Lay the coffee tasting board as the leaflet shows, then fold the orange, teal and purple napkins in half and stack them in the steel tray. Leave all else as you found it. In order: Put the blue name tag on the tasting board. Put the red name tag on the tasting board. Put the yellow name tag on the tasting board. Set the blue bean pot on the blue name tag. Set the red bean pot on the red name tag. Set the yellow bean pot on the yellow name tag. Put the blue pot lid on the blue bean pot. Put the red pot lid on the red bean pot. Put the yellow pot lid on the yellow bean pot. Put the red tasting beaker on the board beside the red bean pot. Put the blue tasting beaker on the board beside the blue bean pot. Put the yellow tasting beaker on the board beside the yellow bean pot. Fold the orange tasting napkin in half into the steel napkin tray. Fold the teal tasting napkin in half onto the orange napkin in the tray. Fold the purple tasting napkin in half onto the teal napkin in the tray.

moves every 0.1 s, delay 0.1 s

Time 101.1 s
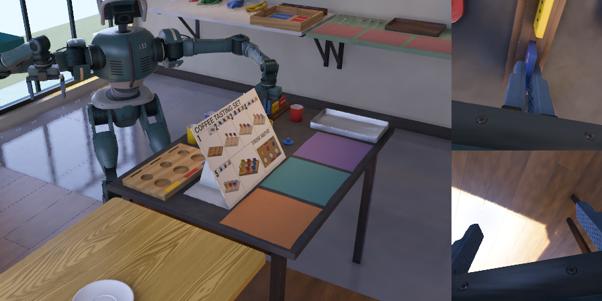C528 R321698743499600500599501514110e264677775 L544739796501600500585500448005e515681866

L500485500
L500475500
L499469499500500501500
L493465495
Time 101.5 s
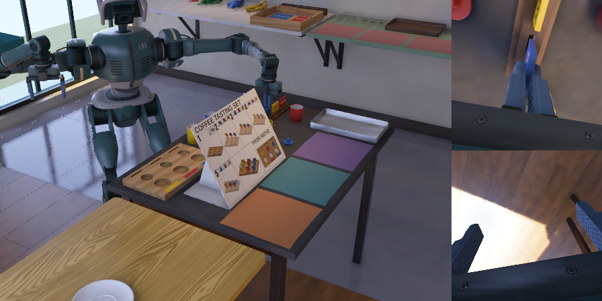C528 R321698743499600500599501514110e264677775 L544731796501600500585499448005e515680866

L485465489
L476474482e500490489
L469485477
L466493474
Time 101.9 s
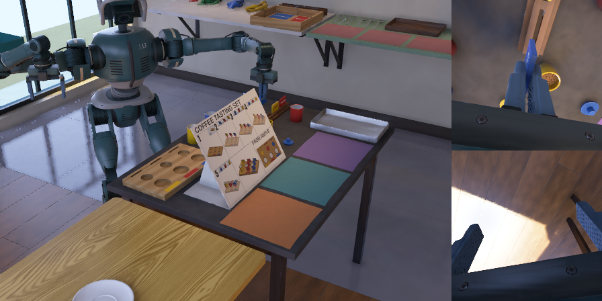C528 R321698743499600500599501514110e264677775 L538719792500600500585500448005e515677863

L465497474
L465497474
L466497476
L471498479
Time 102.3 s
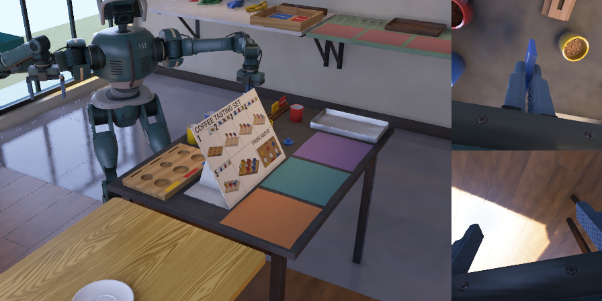C528 R321698743499600500599501514110e263677775 L522717779500600500585500448005e515675854

L477499483
L483499488
L489499492
L495499496
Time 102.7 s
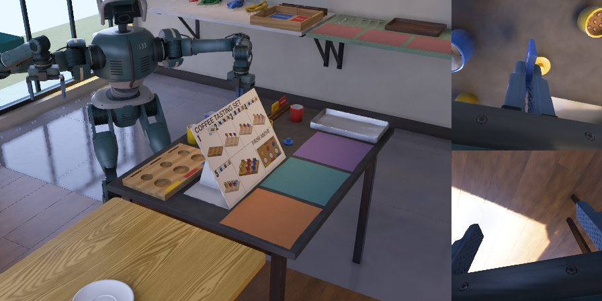C528 R321698743499600500599501514110e263677775 L512716773500600500585500448005e515674848

hold
L500500500
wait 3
L500500501 B501499501
B502499501
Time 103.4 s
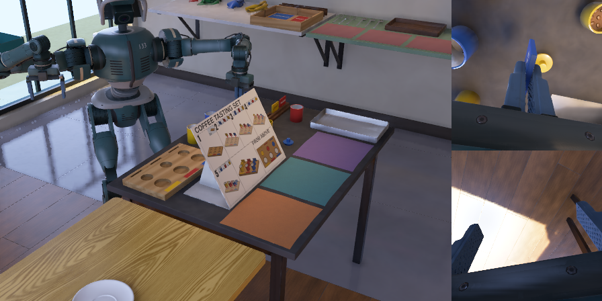C528 R321698743499600500599501514110e263677775 L512716772500600500585500448005e515674846

L500500502e500497504 B503498501
L500500503500501500500 B503498501
L500500503 B504498502
L499500503 B505497503
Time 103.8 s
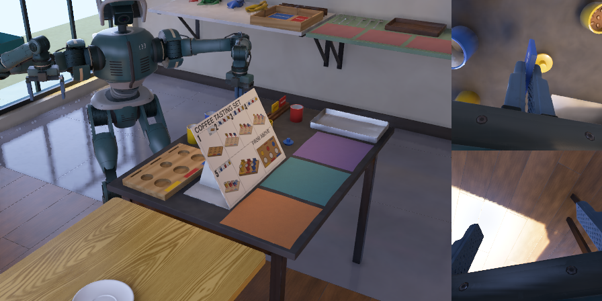C528 R321698742499600500599501514110e264677774 L511716772500600500585500448005e514674847

L500500503 B506497503
L499500504500501500500 B506496503
L499500505 B507496504
L499500505 B507495504
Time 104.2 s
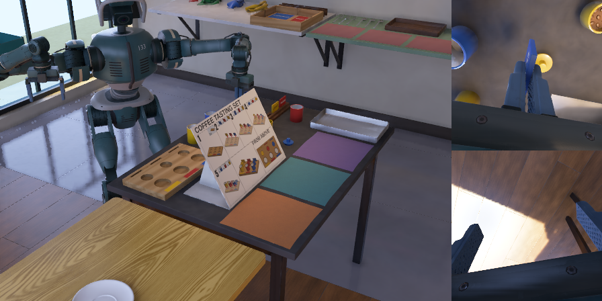C528 R321698739499600500599501515110e264677770 L512716772500600500585500448005e514674847

L500500505500501500500 B508495504
L500500506 B509495505
L499500507500501500500 B510494505
L499500507500501500500 B510494505
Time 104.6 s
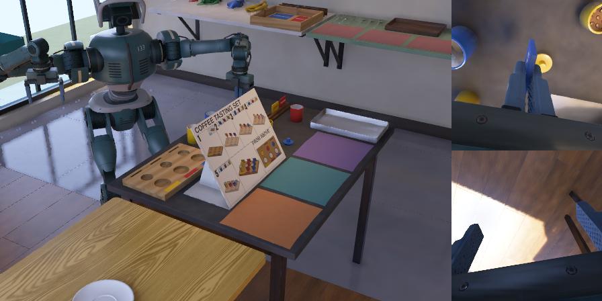C528 R322698733499600500599501516110e264677764 L512716772500600500585500448005e514674847

L499499507500501500500 B510493505
L499500508500501500500 B511493506
L499500508500502500500 B512493507
L499500508 B512493507
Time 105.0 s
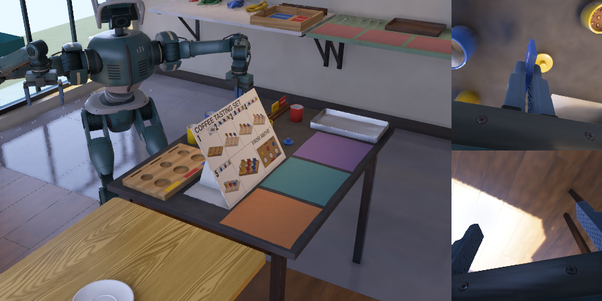C528 R323698728499600500598501518110e265677757 L511716772500600500585500448005e513675847

L499500508500501501500 B512493506
L499500509500501500500 B513492506
L499500509500501500500 B513492507
L499500509500502500500 B514492508
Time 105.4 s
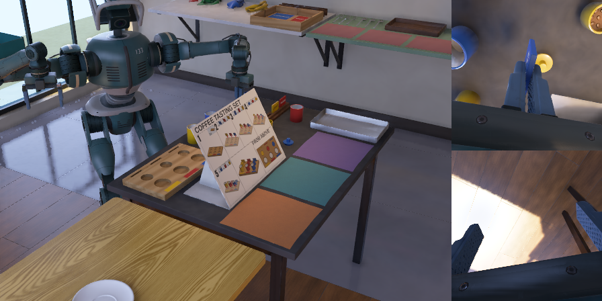C528 R325698721499600500598501520110e266677749 L512716772500600499585500448005e512675847

L499500509 B514492508
L499500510500501500500 B514491507
L499500510501502500500 B514491507
L499500510 B515491508
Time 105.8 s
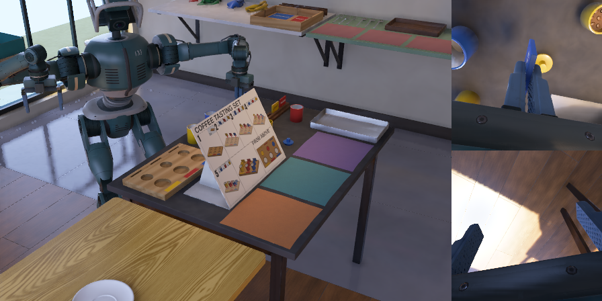C528 R327698712499600500598501522110e267677739 L512716772500600499585500448005e510676847

L499500509500501500500 B515491508
L499500510500501500500 B515491508
L499500511500502500500 B515491508
L499500511 B515491508
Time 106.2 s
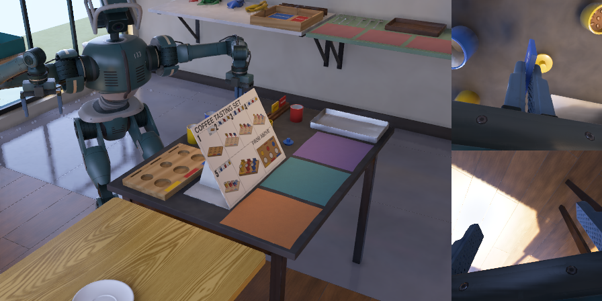C528 R329698703499600500597501525110e268677729 L512716773500600500585500448005e508677846

L499500510500502501500 B515491508
L498500510 B515491508
L499500510500502500500 B515491508
L499500510 B515491508
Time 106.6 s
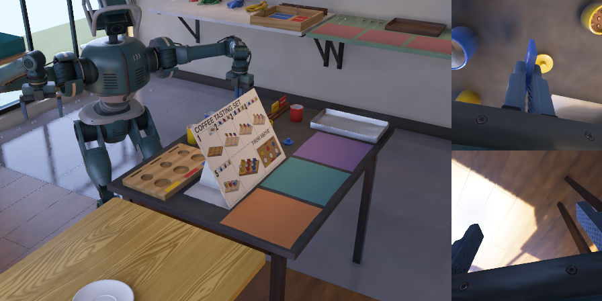C528 R331698694499600500596501527110e270677719 L512716773499600500585500448005e506678846

L499500510500501500500 B515491508
L499500510500501500500 B515491508
L499500510500502500500 B515491507
L499500510 B514491507
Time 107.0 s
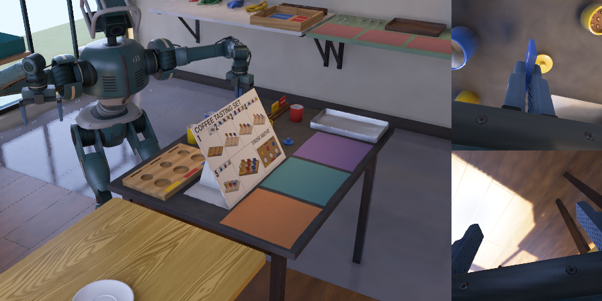C528 R334698686499600500596501529110e272677709 L512716773500600500586500448005e503678846

L499500509500501500500 B514491507
L498500509500502500500 B513492507
L499500509 B513492507
L499500509 B513492507
